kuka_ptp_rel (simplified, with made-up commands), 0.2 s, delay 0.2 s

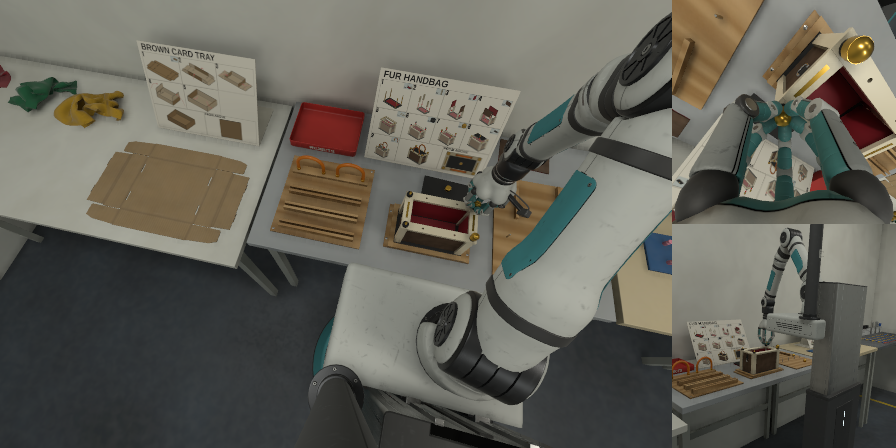R joints 13 33 122 -1 24 -91, 482 -98 154, 0 -1 -100, 19 98 -1, 14, tips 0 -17 146, 14 -6 147, 8 11 146, -7 12 146, -15 -4 147. Torso joints 874. Base. Camera 0 200 938, 38 9 -92, 24 -97 0

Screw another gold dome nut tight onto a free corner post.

PTP_REL {A1 0.25, A2 0.06, A3 -0.13, A4 0.93, A5 0.31, A6 21.51}
GRIP(0.0)
